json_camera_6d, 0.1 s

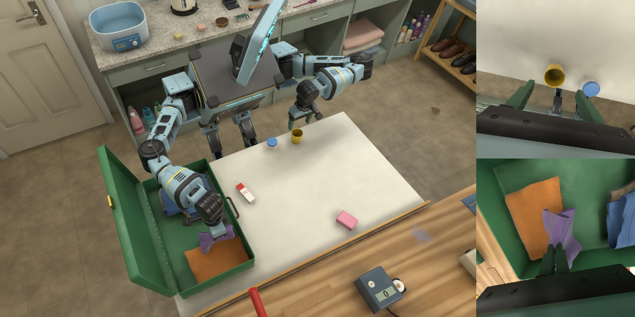R -77 274 1176, 6 62 78, -42 -69 59, 4. L 275 -156 1471, -1 54 84, -90 36 -24, 80. Base. Camera 1240, -3 -58 -81
{"right": {"position": [-0.077, 0.274, 1.176], "rotation": [-0.905, 0.364, -0.219, -0.420, -0.694, 0.585], "gripper": 0.004}, "left": {"position": [0.275, -0.156, 1.471], "rotation": [0.434, 0.762, -0.481, -0.901, 0.363, -0.238], "gripper": 0.080}, "base": [0.000, 0.000, 0.000]}

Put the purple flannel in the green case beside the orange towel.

{"right": {"position": [-0.070, 0.293, 1.171], "rotation": [-0.905, 0.362, -0.221, -0.419, -0.676, 0.606], "gripper": 0.000}, "left": {"position": [0.275, -0.156, 1.471], "rotation": [0.434, 0.763, -0.480, -0.901, 0.363, -0.239], "gripper": 0.080}, "base": [0.000, 0.000, 0.000]}
